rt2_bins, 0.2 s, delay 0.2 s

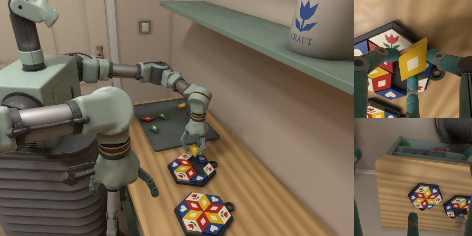R 355 -373 284, 0 0 -100, 0 100 0, 142, tips 0 -82 147, 71 41 147, -71 41 147. L 556 128 67, 0 0 -100, 48 88 0, 42, tips 0 29 146, 26 -14 146, -24 -14 146. Base. Camera 468 -773 749, 0 86 -51, 100 2 4

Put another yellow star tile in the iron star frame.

0 128 128 128 128 128 128 0 128 128 128 128 128 128 128 128 128 133 108 125 127 129 176 207 128 128 128 128 128 128 128 128 128 128 128 128
